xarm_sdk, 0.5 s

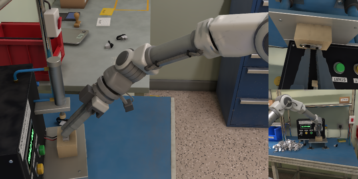R 606 408 148, 27 66 -71, -93 37 0, 12. Camera -7 590 681, 70 -45 -55, -54 -84 0
arm.set_servo_cartesian([606.0, 408.4, 147.7, -179.9, 45.1, -111.9])
arm.set_gripper_position(128)

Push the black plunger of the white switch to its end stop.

arm.set_servo_cartesian([605.9, 406.6, 143.2, -179.9, 45.1, -111.9])
arm.set_gripper_position(127)
